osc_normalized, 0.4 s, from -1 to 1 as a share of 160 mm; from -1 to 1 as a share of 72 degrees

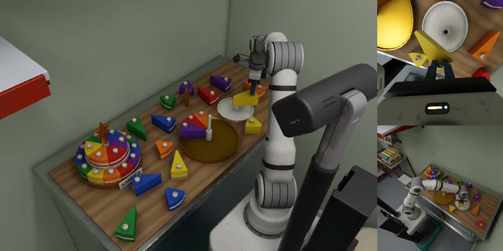R 432 -403 1057, 0 -1 -100, 49 -87 0, 18. Base. Camera -180 646 1941, 51 -53 -68, -72 -69 0

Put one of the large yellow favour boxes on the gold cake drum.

[0.308, 0.550, 0.006, -0.002, -0.003, 0.479, 0.73, 0.000, 0.000, 0.000]
